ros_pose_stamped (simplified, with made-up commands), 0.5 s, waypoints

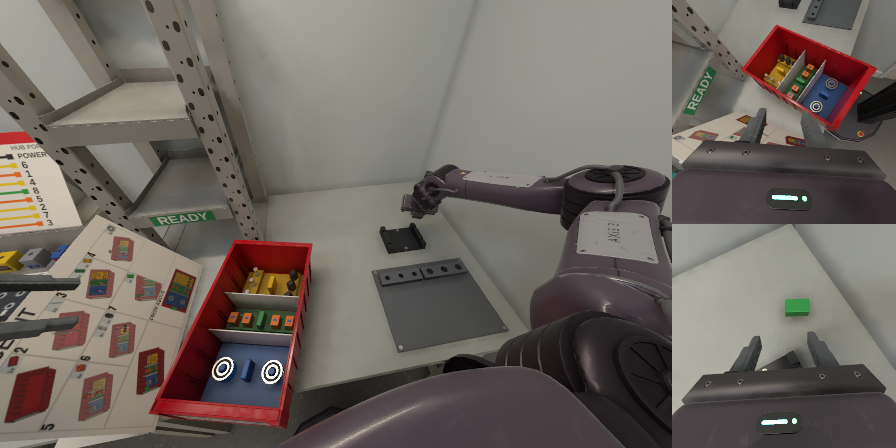R 586 -563 78, 47 -38 -79, -62 -78 1, 66. L 423 258 335, 22 -60 -77, -97 -7 -23, 50. Base. Head -24 45. Camera 129 -34 645, 64 -29 -71, -41 -91 0
right_pose: {position: {x: 0.5858, y: -0.5627, z: 0.0779}, orientation: {x: 0.895, y: -0.310, z: 0.302, w: 0.109}}
right_gripper: {position: 0.0661}
left_pose: {position: {x: 0.4227, y: 0.2581, z: 0.3352}, orientation: {x: 0.661, y: -0.668, z: 0.310, w: 0.143}}
left_gripper: {position: 0.0498}
base: {forward: 0.0000, left: 0.0000, turn_left: 0.000}
head: {pan: -0.425, tilt: 0.786}

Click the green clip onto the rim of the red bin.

right_pose: {position: {x: 0.5939, y: -0.6101, z: 0.0677}, orientation: {x: 0.891, y: -0.303, z: 0.320, w: 0.109}}
left_pose: {position: {x: 0.4227, y: 0.2577, z: 0.3355}, orientation: {x: 0.661, y: -0.668, z: 0.310, w: 0.143}}
head: {pan: -0.422, tilt: 0.786}
